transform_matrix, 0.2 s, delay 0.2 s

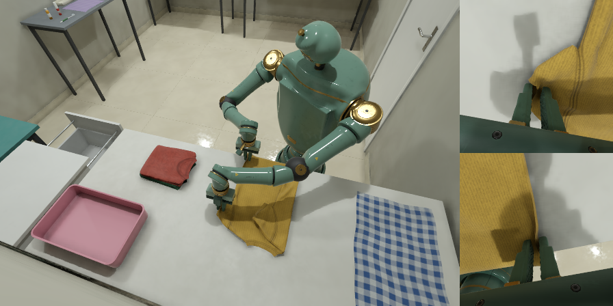R 387 -67 14, 0 1 -100, 60 -80 -1, 10. L 649 79 18, 12 10 -99, -59 81 1, 13. Base. Camera 858 490 964, -34 -52 -78, -81 58 -3
right matrix: 0.803 0.596 0.002 0.387 0.596 -0.803 0.014 -0.067 0.010 -0.010 -1.000 0.014; gripper: 0.010
left matrix: -0.798 -0.591 0.121 0.649 -0.582 0.807 0.100 0.079 -0.157 0.009 -0.988 0.018; gripper: 0.013
base: 0.000 0.000 0.000

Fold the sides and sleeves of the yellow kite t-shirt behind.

right matrix: 0.803 0.596 0.002 0.384 0.596 -0.803 0.015 -0.063 0.011 -0.011 -1.000 0.012; gripper: 0.003
left matrix: -0.797 -0.592 0.122 0.646 -0.583 0.806 0.101 0.084 -0.158 0.010 -0.987 0.016; gripper: 0.006
